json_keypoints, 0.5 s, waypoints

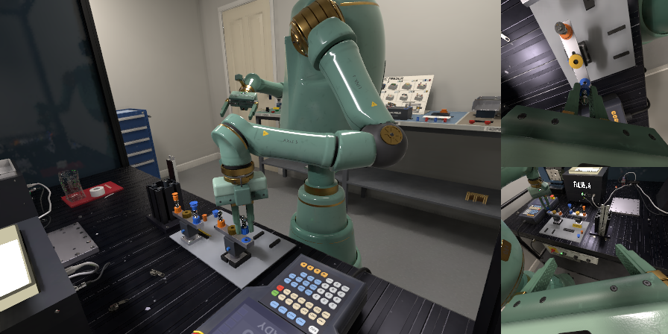R 321 -109 295, 23 82 -53, 97 -19 13, 110. L 219 439 123, -1 -1 -100, -95 -31 1, 17. Base. Camera 109 954 450, 15 -93 -33, -99 -13 -8
{"right": {"points": [293.3, -206.8, 358.9, 257.4, -96.4, 287.1, 384.0, -121.0, 303.7]}, "left": {"points": [219.3, 439.7, 243.2, 200.9, 433.3, 123.3, 236.3, 444.7, 123.0]}, "base": [0.0, 0.0, 0.000]}

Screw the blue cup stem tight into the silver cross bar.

{"right": {"points": [293.5, -207.0, 358.9, 257.7, -96.6, 287.1, 384.2, -121.2, 303.8]}, "left": {"points": [218.7, 438.9, 233.8, 208.8, 435.2, 113.8, 227.5, 442.2, 113.7]}, "base": [-0.1, 0.0, 0.000]}
